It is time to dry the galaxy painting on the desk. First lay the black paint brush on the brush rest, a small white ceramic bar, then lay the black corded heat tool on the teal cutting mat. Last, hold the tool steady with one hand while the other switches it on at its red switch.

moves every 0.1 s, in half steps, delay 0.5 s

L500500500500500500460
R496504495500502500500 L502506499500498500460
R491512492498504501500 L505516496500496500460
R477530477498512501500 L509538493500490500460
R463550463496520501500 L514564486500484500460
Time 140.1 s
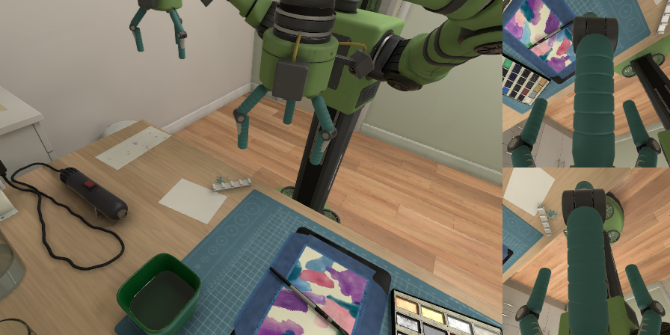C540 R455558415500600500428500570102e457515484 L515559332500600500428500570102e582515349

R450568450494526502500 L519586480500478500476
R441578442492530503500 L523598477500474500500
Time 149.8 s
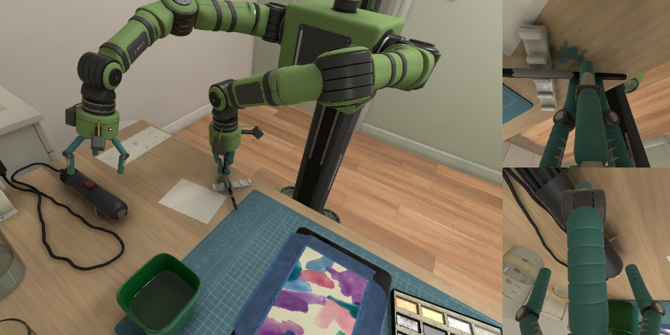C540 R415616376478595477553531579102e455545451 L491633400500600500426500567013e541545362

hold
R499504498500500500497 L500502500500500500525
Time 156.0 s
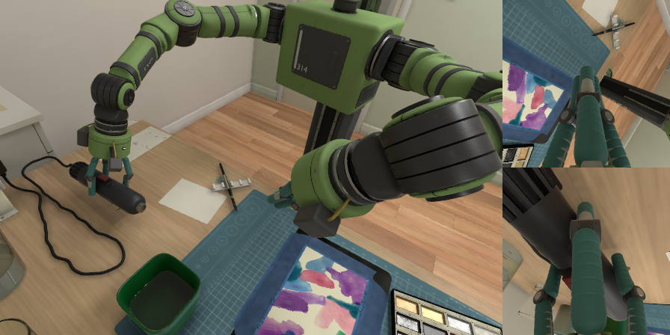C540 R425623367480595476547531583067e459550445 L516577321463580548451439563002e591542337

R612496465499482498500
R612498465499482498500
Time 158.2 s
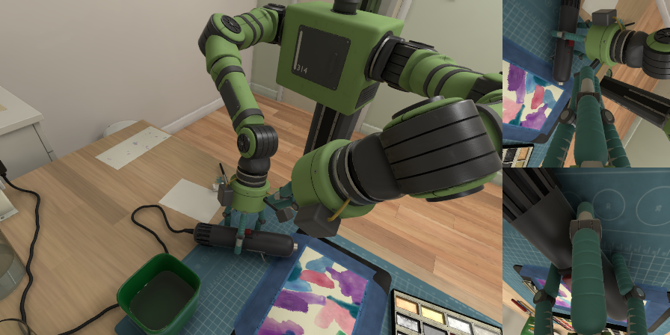C540 R504633342491595470511531594067e486551419 L516577321463580548451439563002e591542337

hold
hold
hold
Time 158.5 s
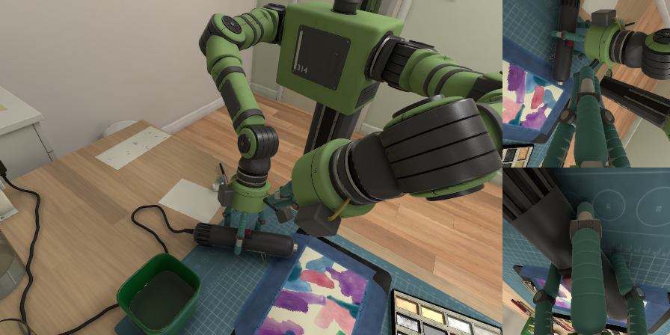C540 R504633342491595470511531594067e487551419 L516577321463580548451439563002e591542337

hold
R500498500
hold
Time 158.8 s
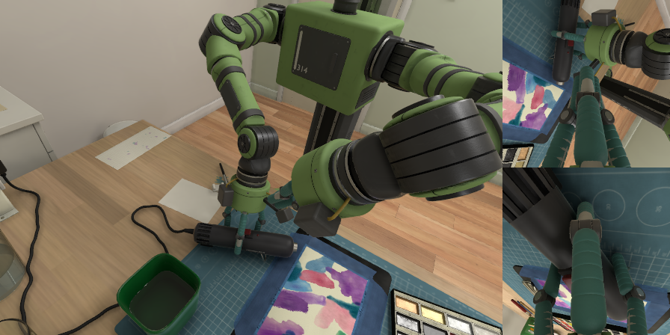C540 R504633342491595470511531594067e487551419 L516577321463580548451439563002e591542337

hold
R500498500
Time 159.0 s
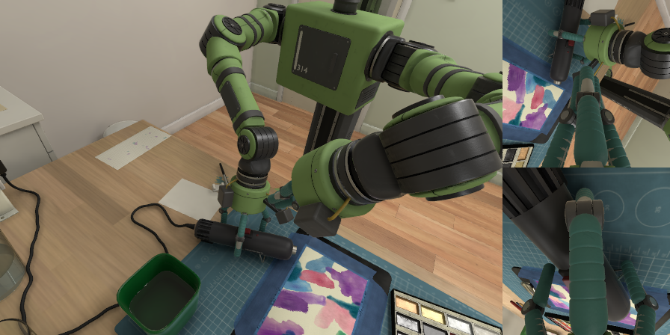C540 R504633342491595470512530595102e487551419 L516577321463580548451439563002e591542337

R500494500
R501482504
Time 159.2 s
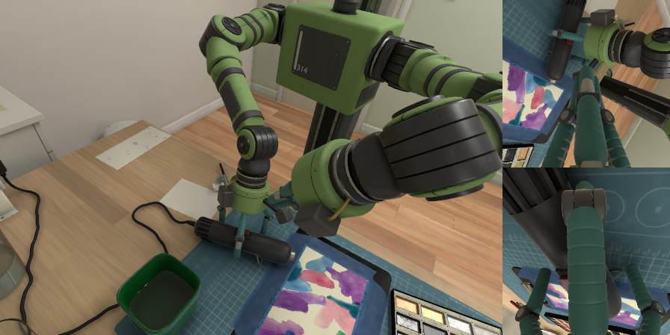C540 R504633342491595470512530595102e487551419 L516577321463580548451439563002e591542337

R502464509
R503450513498498501500
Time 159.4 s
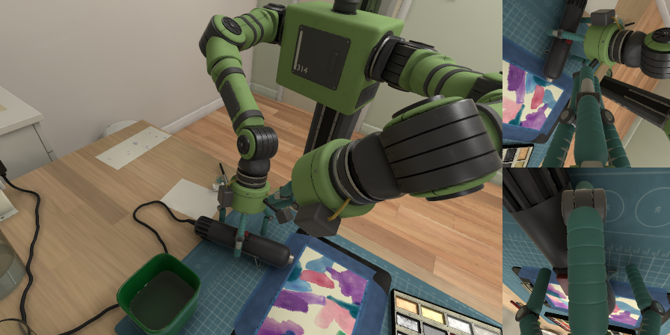C540 R504633342492595470512530595102e487551419 L516577321463580548451439563002e591542337

R501442514498494501500
R497450512501486502500
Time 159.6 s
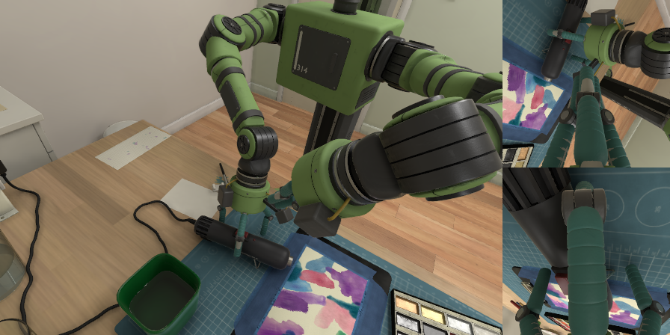C540 R504633342492595470512531595102e487551419 L516577321463580548451439563002e591542337

R488464507503474500500
R482482504503464500500
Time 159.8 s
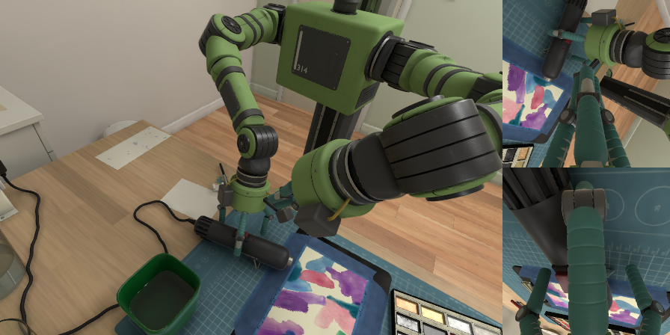C540 R504632342492595470512531595102e486550419 L516577321463580548451439563002e591542337

R477492500501458502500
R476498499501456502500
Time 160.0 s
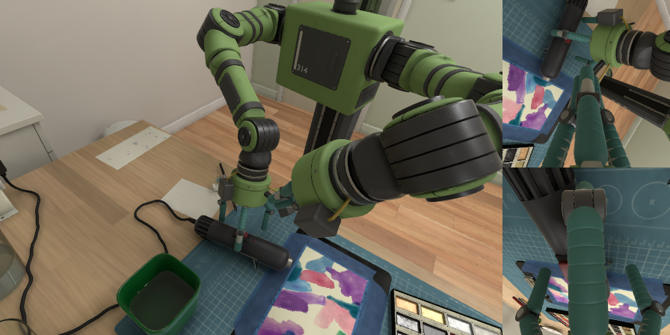C540 R504628343491595470511531594102e485547420 L516577321463580548451439563002e591542337

R476498499502456503500
R476498499502456503500
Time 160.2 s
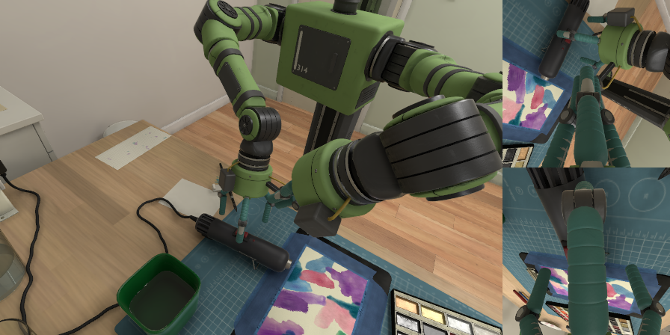C540 R504623344492595469508531595102e483543422 L516577321463580548451439563002e591542337

R476498499502456503500
R473498498501456502500
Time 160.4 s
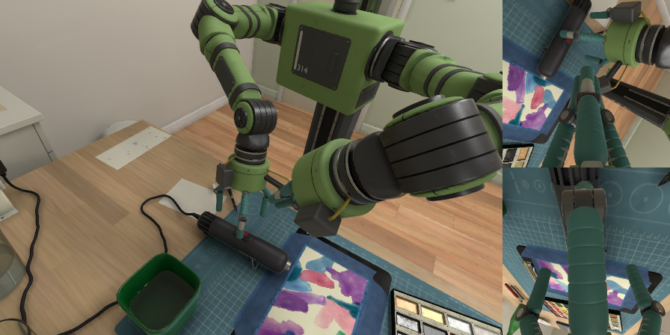C540 R503621345495595470498530595102e481543423 L516577321463580548451439563002e591542337

R473496498501454502500
R476498499501456502500
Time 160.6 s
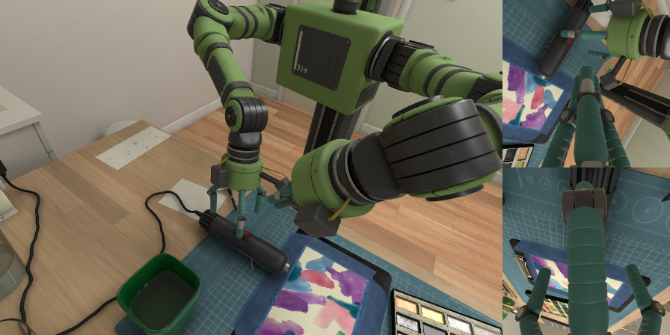C540 R501621345497595469489530595102e479544425 L516577321463580548451439563002e591542337

R479498499501456504500
R482498499500464503500
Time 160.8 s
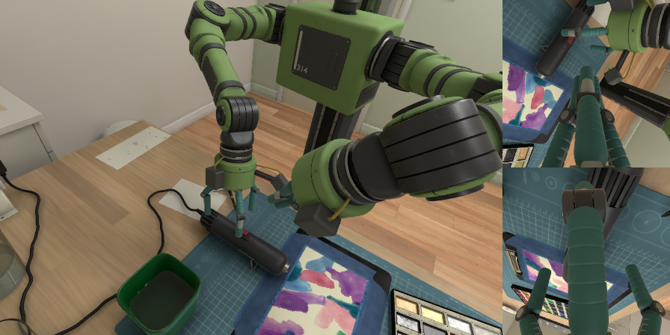C540 R499620345501595470472529592102e477546426 L516577321463580548451439563002e591542337

R486498498501474502500
R492498499500486500500
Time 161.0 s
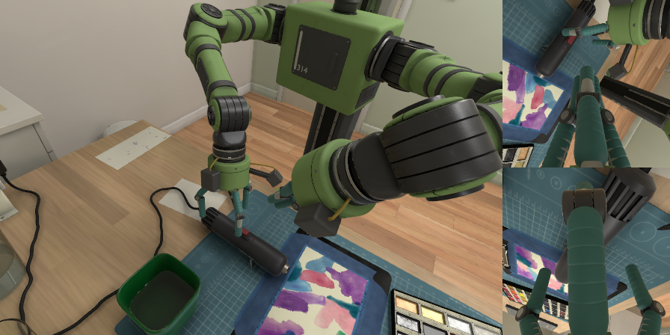C540 R496620345505596471460528587102e476548426 L516577321463580548451439563002e591542337

hold
R498502501500498500500
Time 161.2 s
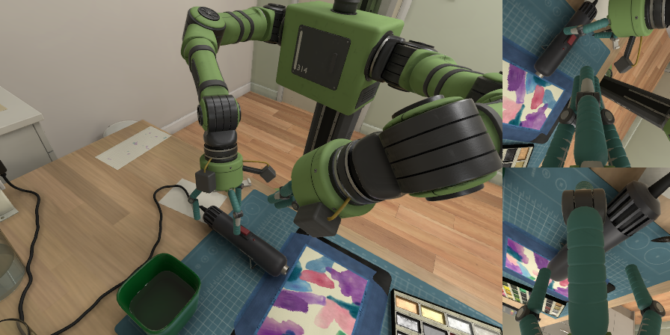C540 R494620345507596472451528582102e475549427 L516577321463580548451439563002e591542337

hold
hold
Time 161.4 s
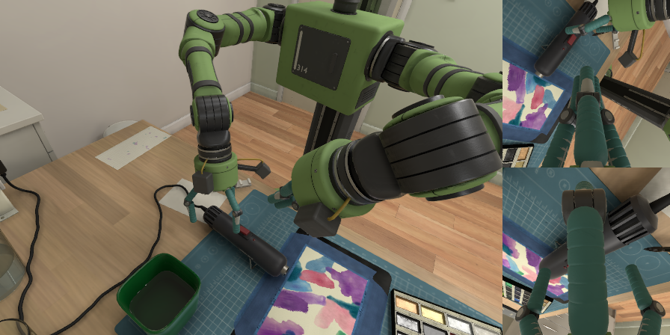C540 R493620344510596473440527575102e475551427 L516577321463580548451439563002e591542337

hold
R500500500500502500500 L500502500502496496500
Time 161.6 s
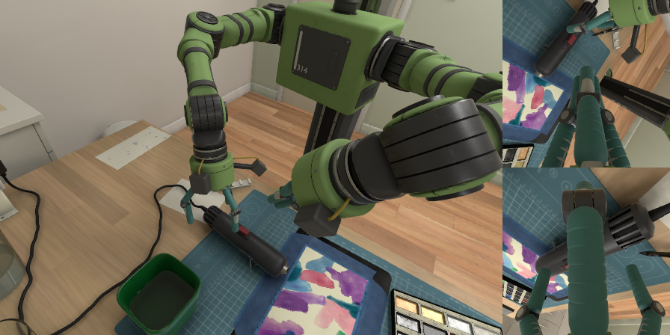C540 R491619344512596475434527570102e475552427 L516577321463580548451439563002e591542337

R501500502500506500500 L500504500505494493500
R502502503500512500500 L500510503511486489500
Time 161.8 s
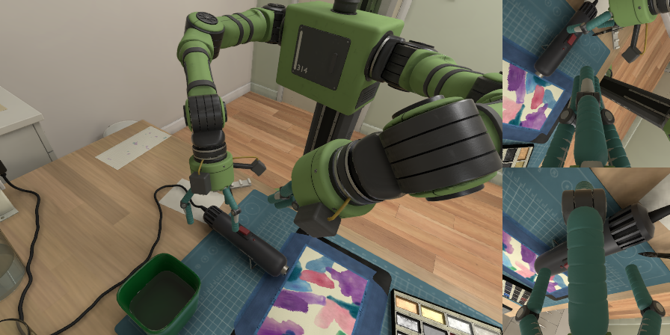C540 R491620344512596474434527570102e475552427 L516577321463580548451439563002e591542337

R503504508500518500500 L499514506518480484500
R505504509501522502500 L499518506522476480500
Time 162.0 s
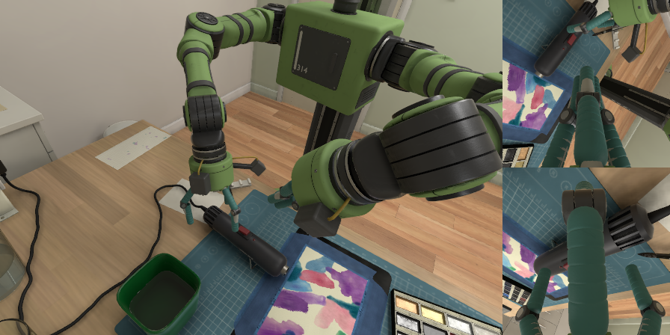C540 R491620344512596475433527570102e475552427 L516577321463580548451439563002e591542337

R505504509501524502500 L499520506525474477500e484506502
R505504509500524500500 L499520506525474477500e484506502
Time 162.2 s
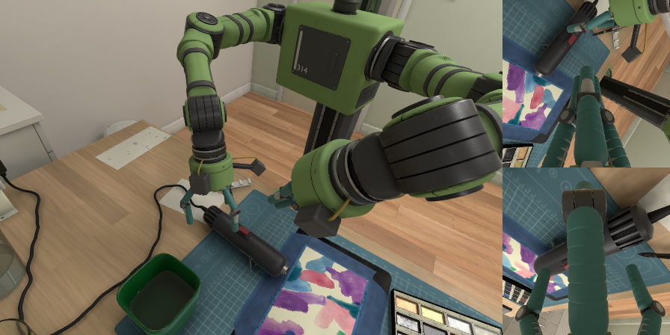C540 R491620344512596475434527570102e475552427 L516577321463580548450440562002e591542338

R505506509500524500500 L499520506525472477500e482504499
R504506512500524500500 L499520506525472477500e482508499
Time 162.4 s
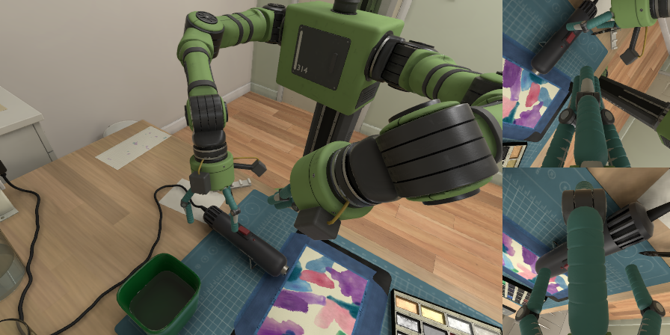C540 R491620345512596474436527572102e474551427 L516577322464579549447439559002e590542338

R504506512500524500500 L501520507527472476500e486514501
R505504509500524500500 L501520507527474476500
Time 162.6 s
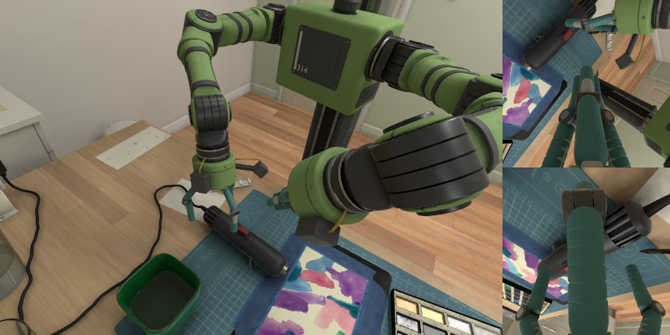C540 R492620346509596474442526577102e474551428 L516579322465578552437439549002e589543338

R505506509500524500500 L499520508525474477500
R504510505500520500500 L498520507524474476500
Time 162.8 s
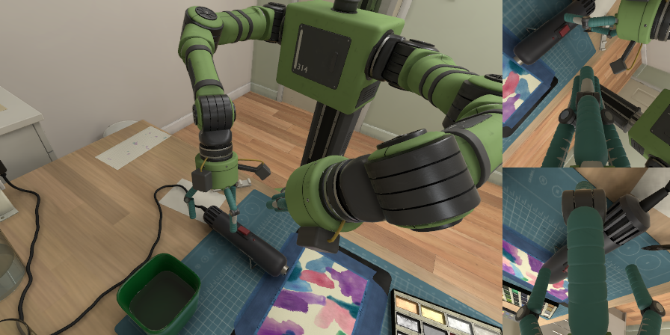C540 R492621346507596473446526580102e474549428 L516581323466577555431440541002e587544338

R502518503500516500500 L499520506524472476500
R503524498500510500500 L499520506525472477500
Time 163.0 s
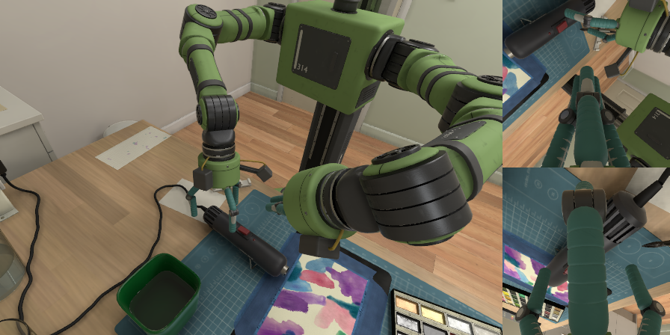C540 R492621347505596473454526585102e473548428 L516583323467574558422443527002e586544338

R501530494 L499520506525472477500
R501532492e513512490 L498520507527472476500
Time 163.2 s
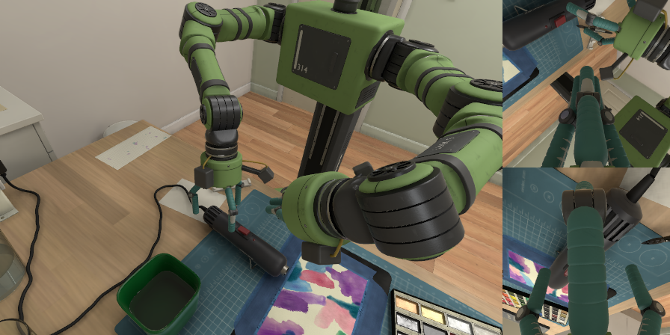C540 R493622348503596472461527588102e473547429 L516585324467571562416448516002e584546338

R501530492e511514491 L498520507527472476500
R501526492 L498520507525474477500
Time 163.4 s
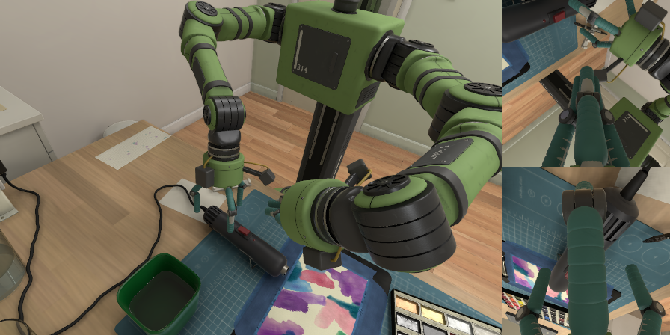C540 R493623349501596472466527590102e473547429 L515586325467569564412453505002e583547338

R501522494 L499520506525474477500
R499514496 L498520504525472477500
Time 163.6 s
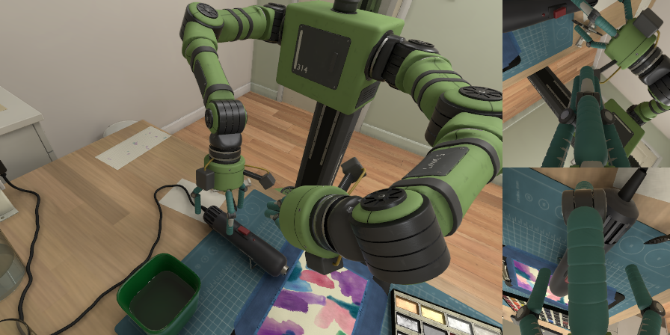C540 R493625349500596472469527591102e474547428 L515588325466566567409460494002e583549338

R498508497 L499520506525472477500
R499504498 L499520506524472476500
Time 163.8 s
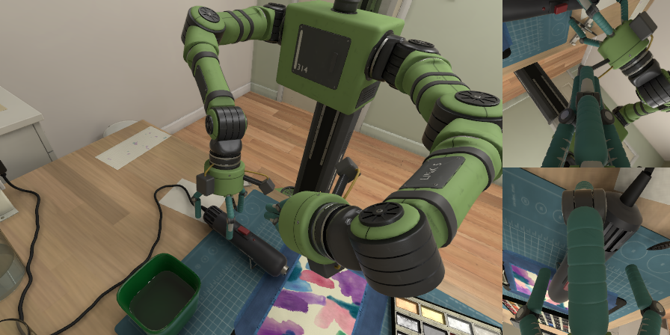C540 R493627348500596472469526591102e475549427 L515590325466564569407466486002e582551338

L499518506526474475500
L497520505527474476500
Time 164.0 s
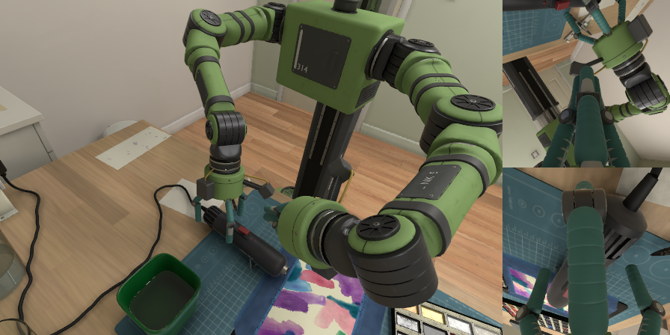C540 R493630347500596472469526591102e476550426 L515592326464560571407476473002e582552338

L497520505525472477500
L497520505525472477500
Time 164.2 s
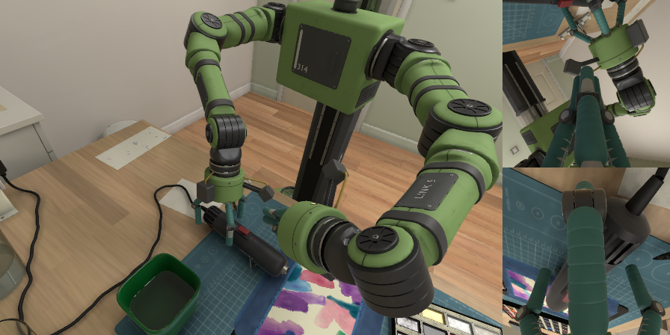C540 R493631347500596472469526591102e476552426 L515594327462557573408486464002e582554338

L499518506525472477500
L499518506525472477500
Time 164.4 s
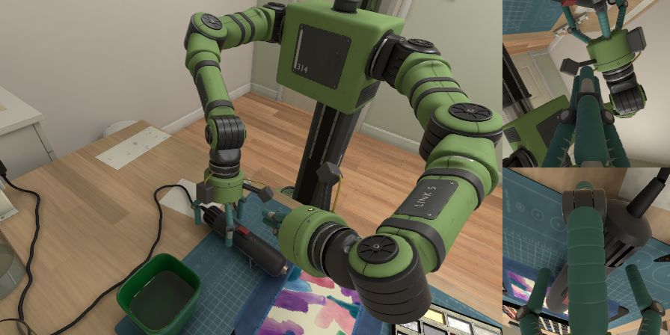C540 R493632347500596472469526591102e476552426 L515595327461555573410493457002e583555338

L499520506525472477500
L498520504525474477500
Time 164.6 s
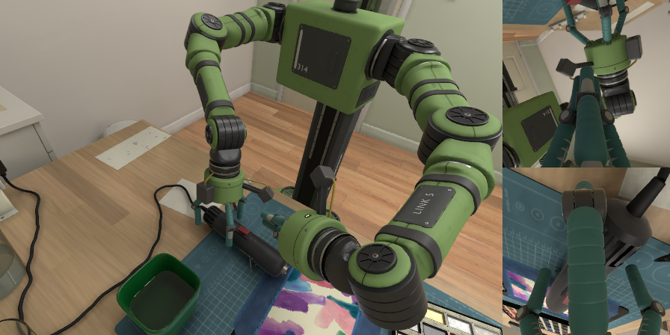C540 R493632347500596472469526591102e476552426 L515597328458552575415506448002e583557338

L498518504524476479500
L498514501518482484500
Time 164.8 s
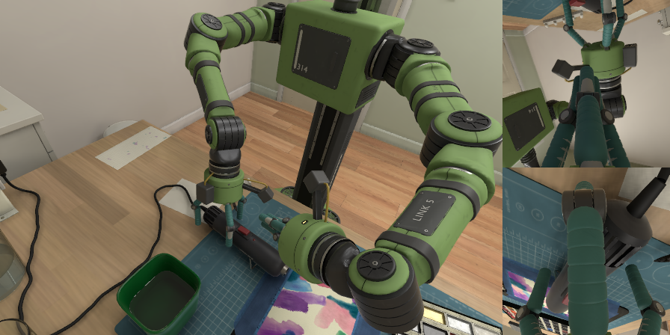C540 R493632347500596472469526591102e476552426 L514599328455549575420516442002e585558337

L500510503511488489500
hold
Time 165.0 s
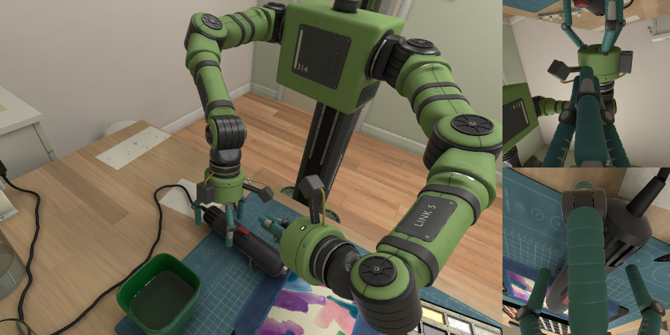C540 R493632347500596472469526591102e476552426 L514601329452546575427527437002e586560337

hold
L500500500
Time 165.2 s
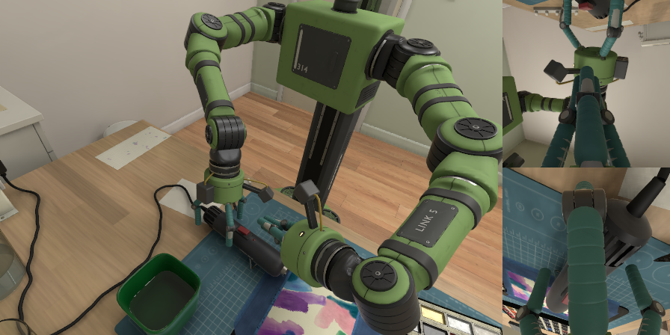C540 R493632347500596472469526591102e476552426 L514602329450544574435537434002e588561337

hold
hold
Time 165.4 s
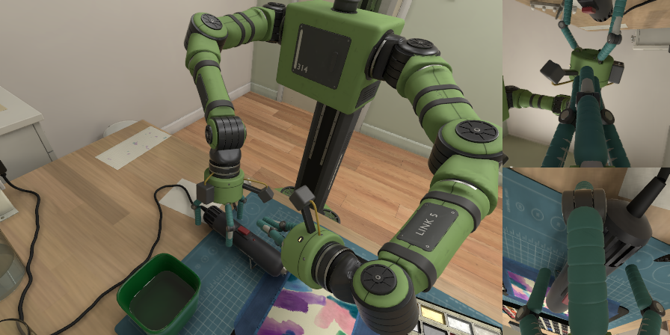C540 R493632347500596472469526591102e476552426 L514603329448543574440543433002e590562337

R500500500500500500460 L497504502
R500500500500500500460 L493508508
